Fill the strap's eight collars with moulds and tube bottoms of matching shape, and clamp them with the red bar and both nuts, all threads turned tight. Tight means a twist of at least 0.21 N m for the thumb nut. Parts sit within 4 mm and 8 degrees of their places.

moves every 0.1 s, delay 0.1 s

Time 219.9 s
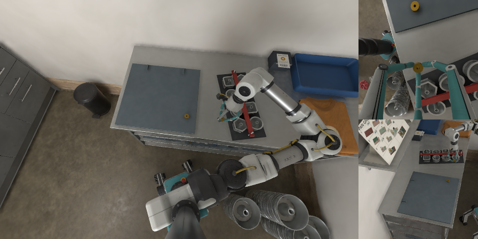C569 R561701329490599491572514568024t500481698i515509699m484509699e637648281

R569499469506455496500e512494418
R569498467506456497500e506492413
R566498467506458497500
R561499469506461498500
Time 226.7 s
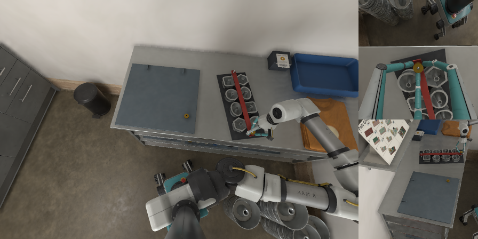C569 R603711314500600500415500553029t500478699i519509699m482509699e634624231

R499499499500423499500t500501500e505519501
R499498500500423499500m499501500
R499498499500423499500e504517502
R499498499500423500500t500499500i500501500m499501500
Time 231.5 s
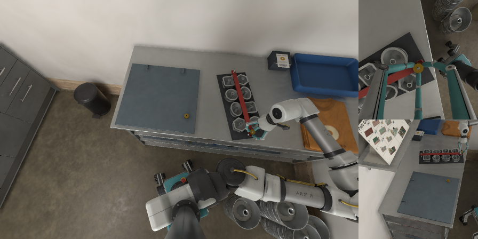C569 R603711313500600500415500447024t500482699i515510699m484510699e636633231

R500499499500579500500t500512496i485489494m512488495e496486500
R500498499500578500500t500513496i484489494m513488495
R500498499500578500500m513488494e496485501
R500498499500578500500
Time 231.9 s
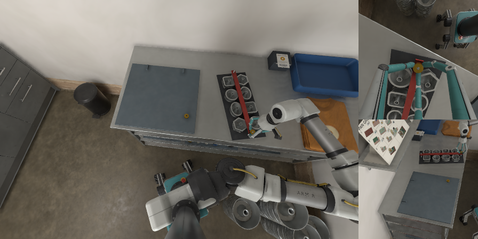C569 R603711313500600500404500527023t500482699i515510699m485509699e635628230

R500498499500575500500e496485501
R500498499500556500500
hold
hold
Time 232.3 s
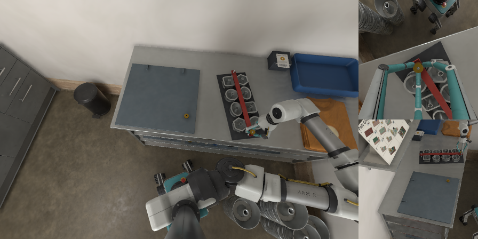C569 R603711314500600500447500584023t500482699i515510699m485509698e634623231

hold
hold
hold
Rt500510497i488491495m509490496
R499498499500496500500t500503499i496497499m503497499
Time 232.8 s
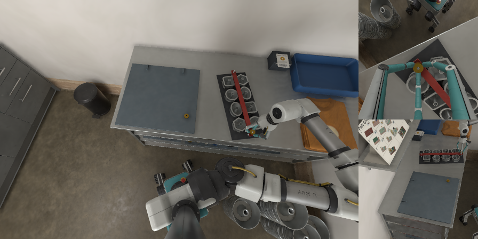C569 R603711314500600500453500588023t500482699i515510699m485509698e633622231

R499498499500476499500t500499500i501500500m499500500
R499498499500454499500t500499500i501501500m499501500e504513500
R499499499500435500500t500498500i502500500m499501500
R499499499500427500500t500498500i502500500m498501500e506521499
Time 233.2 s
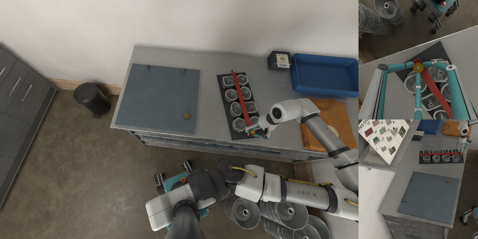C569 R603711314500600500438500578027t500480699i517512700m483510699e634623231

R499499499500423500500t500498500m498501500
R499499499500422500500t500499500e505519500
R499498499500422500500i501501500
R499498500500422500500t500499500i502501500m499501500e505519501
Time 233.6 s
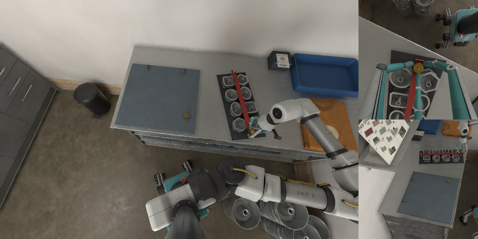C569 R603711313500600500401500510031t500478699i519511700m481511699e635628230

R499499500500422499500
R499499499500422499500i501500500m499501501e504516501
R499499499500422500500
R499498499500422500500e503515500
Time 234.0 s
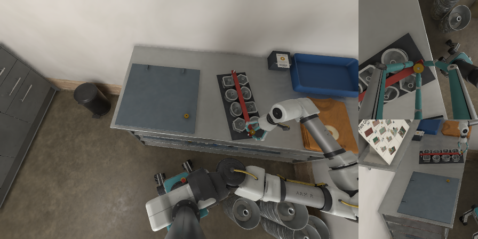C569 R603711314500600500425500433034t500477699i521512700m480512699e636633231

R499498500500422500500t500499501
R499499499500422500500e503514501
R499499499500422500500
R499499499500421500500e502514500
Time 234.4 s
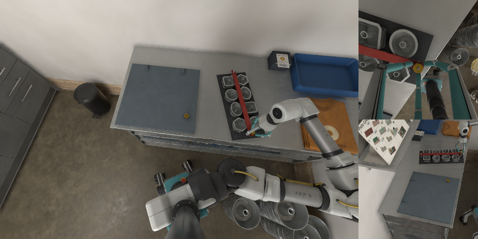C569 R603711313500600500499500400035t500476700i521512700m480512700e637637231

R499499499500421500500
R499498499500421500500e502513501
R499498500500422500500
R499498500500422500500e502512501
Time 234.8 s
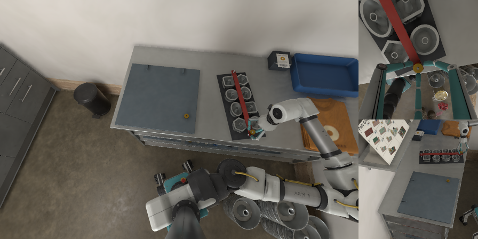C569 R603711313500600500574500432035t500476700i521512700m480512700e638640231

R499499499500422500500
R499499500500422500500e501511501
R499499499500422500500
R499498499500422500500e501510502
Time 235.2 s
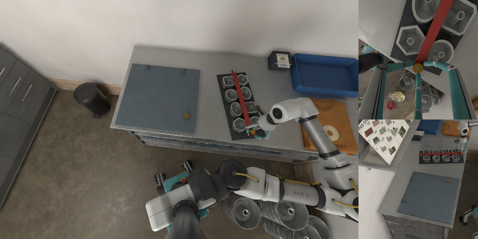C569 R603711313500600500600500509035t500476700i521512700m480512700e638643231

R499499499500422500500
R499499499500422500500t500504500i497498500m503498500e501511501
R499499499500422500500t500506500i495497500m505497500
R499498499500425500500t500506500m505497500e501510501
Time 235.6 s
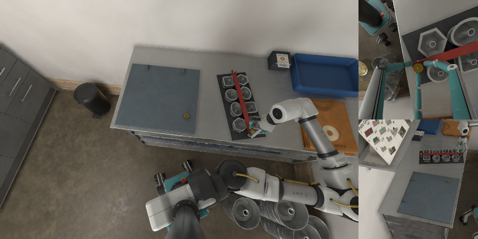C569 R603711313500600500560500580033t500477700i520512700m480512700e638646232

R499498500500445500500t500503499i497498499m503498499
R499498500500471500500t500507497i491494496m509495496
R499499499500509500500t500512495i486489494m515492494
R499499499500541500500t500514495i485489494m516491494e499496500
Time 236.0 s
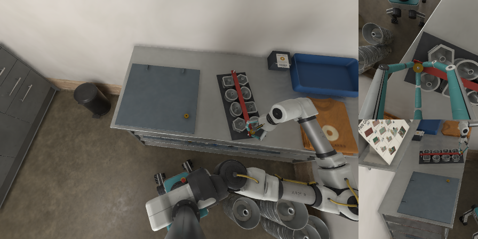C569 R603711314500600500500500600025t500481700i516511699m484509699e638649232

R499498499500563500500t500512496i487490495m513493495
R499498499500573500500t500509498i489493496m509492497e499495499
R499498500500577500500
R499498499500578500500e499494499
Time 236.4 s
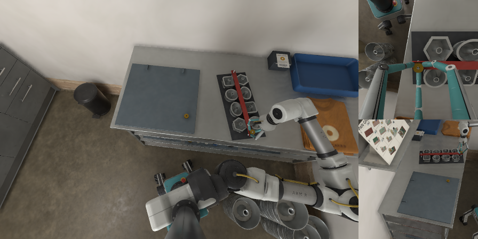C569 R603711313500600500549500587023t500482699i516509699m486510699e638647232

R499498499500578500500
R499498499500578500500e499493498
R499499500500579500500
R499499500500579500500e499492500
